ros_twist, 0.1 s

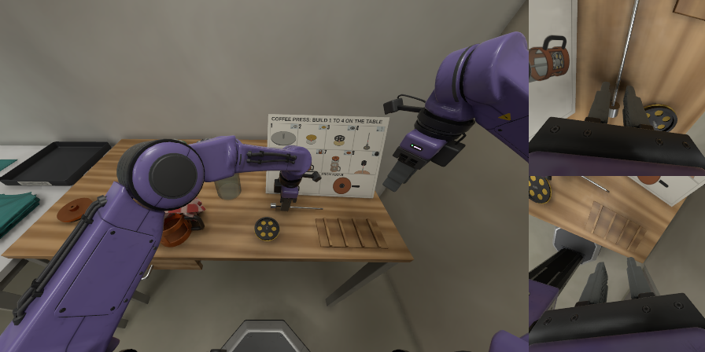R 401 -293 1121, 0 0 -100, 57 -82 0, 33. L 511 -72 878, 0 5 -100, -100 2 0, 24. Base. Head 0 45. Camera 132 0 1403, 71 0 -71, 0 -100 0

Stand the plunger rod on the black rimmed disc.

right_twist: {linear: {x: 0.000, y: 0.000, z: 0.000}, angular: {x: 0.00, y: 0.00, z: 0.00}}
right_gripper: {position: 0.033}
left_twist: {linear: {x: 0.000, y: 0.000, z: -0.027}, angular: {x: 0.00, y: 0.00, z: 0.00}}
left_gripper: {position: 0.024}
cmd_vel: {linear: {x: 0.000, y: 0.000}, angular: {z: 0.00}}
head: {pan: 0.00, tilt: 0.00}
